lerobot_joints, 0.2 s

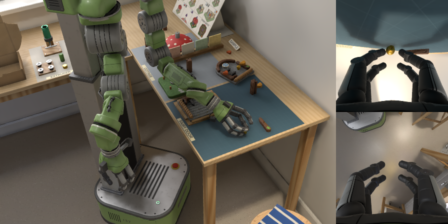R joints 66 -49 90 72 60 -148 9, 208 -478 888, 0 0 -100, 97 -24 0, 29, tips 18 -22 146, 18 23 147, -18 23 146, -18 -23 146. L joints -36 -9 1 102 129 48 122, 535 -4 793, 87 -12 -47, 14 99 0, 27, tips 19 22 147, 18 -22 146, -18 -21 146, -18 21 146. Torso joints 682. Base. Camera 726 -1140 1915, -32 67 -67, 93 37 -7
{"right_j1.pos": 65.6, "right_j2.pos": -48.6, "right_j3.pos": 89.8, "right_j4.pos": 71.7, "right_j5.pos": 60.3, "right_j6.pos": -148.1, "right_j7.pos": 8.8, "right_grip.pos": 23, "right_thumb_x.pos": 18.4, "right_thumb_y.pos": -22.5, "right_thumb_z.pos": 146.1, "right_index_x.pos": 18.4, "right_index_y.pos": 22.9, "right_index_z.pos": 146.5, "right_middle_x.pos": -18.4, "right_middle_y.pos": 22.6, "right_middle_z.pos": 146.1, "right_ring_x.pos": -18.4, "right_ring_y.pos": -23.1, "right_ring_z.pos": 146.2, "left_j1.pos": -35.9, "left_j2.pos": -9.2, "left_j3.pos": 0.6, "left_j4.pos": 102.0, "left_j5.pos": 128.9, "left_j6.pos": 48.2, "left_j7.pos": 122.1, "left_grip.pos": 22, "left_thumb_x.pos": 18.5, "left_thumb_y.pos": 21.6, "left_thumb_z.pos": 146.6, "left_index_x.pos": 18.4, "left_index_y.pos": -21.9, "left_index_z.pos": 146.3, "left_middle_x.pos": -18.4, "left_middle_y.pos": -20.9, "left_middle_z.pos": 146.2, "left_ring_x.pos": -18.4, "left_ring_y.pos": 20.9, "left_ring_z.pos": 146.2, "t1.pos": 682.2, "forward.pos": 0.0, "left.pos": 0.0, "turn_left.pos": 0.0}

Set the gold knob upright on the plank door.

{"right_j1.pos": 65.5, "right_j2.pos": -48.6, "right_j3.pos": 89.7, "right_j4.pos": 71.7, "right_j5.pos": 60.3, "right_j6.pos": -148.1, "right_j7.pos": 8.8, "right_grip.pos": 23, "right_thumb_x.pos": 18.4, "right_thumb_y.pos": -22.2, "right_thumb_z.pos": 146.1, "right_index_x.pos": 18.4, "right_index_y.pos": 23.0, "right_index_z.pos": 146.5, "right_middle_x.pos": -18.4, "right_middle_y.pos": 21.9, "right_middle_z.pos": 146.1, "right_ring_x.pos": -18.4, "right_ring_y.pos": -23.1, "right_ring_z.pos": 146.1, "left_j1.pos": -35.9, "left_j2.pos": -9.2, "left_j3.pos": 0.6, "left_j4.pos": 102.0, "left_j5.pos": 128.9, "left_j6.pos": 48.2, "left_j7.pos": 122.1, "left_grip.pos": 22, "left_thumb_x.pos": 18.5, "left_thumb_y.pos": 21.8, "left_thumb_z.pos": 146.6, "left_index_x.pos": 18.4, "left_index_y.pos": -21.6, "left_index_z.pos": 146.3, "left_middle_x.pos": -18.4, "left_middle_y.pos": -20.6, "left_middle_z.pos": 146.0, "left_ring_x.pos": -18.4, "left_ring_y.pos": 21.2, "left_ring_z.pos": 146.2, "t1.pos": 682.2, "forward.pos": 0.1, "left.pos": 0.0, "turn_left.pos": 0.0}
